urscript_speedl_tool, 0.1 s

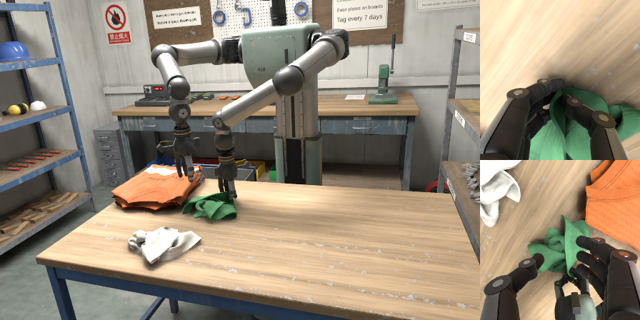R -228 483 1258, 0 100 0, -37 0 93, 45, tips 0 -32 145, 23 31 147, 0 31 147, -23 31 147. L -88 618 1336, 0 100 0, 35 0 -94, 1, tips 0 5 142, 23 -3 144, 0 -13 147, -23 -5 144. Base. Camera 1449, -3 33 94, 100 8 0

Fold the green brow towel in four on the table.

speedl(in_tool([0.000, 0.000, 0.000, 0.00, 0.00, 0.00]), a=5) # right
rq_move(165) # right
set_thumb([0.000, 0.000, 0.000]) # right
set_index([0.000, 0.000, 0.000]) # right
set_middle([0.000, 0.000, 0.000]) # right
set_ring([0.000, 0.000, 0.000]) # right
speedl(in_tool([0.064, 0.016, -0.050, 0.00, 0.00, 0.00]), a=5) # left
rq_move(255) # left
set_thumb([0.000, 0.000, 0.000]) # left
set_index([0.000, 0.000, 0.000]) # left
set_middle([0.000, 0.000, 0.000]) # left
set_ring([0.000, 0.000, 0.000]) # left
set_base([0.000, 0.000, 0.00])
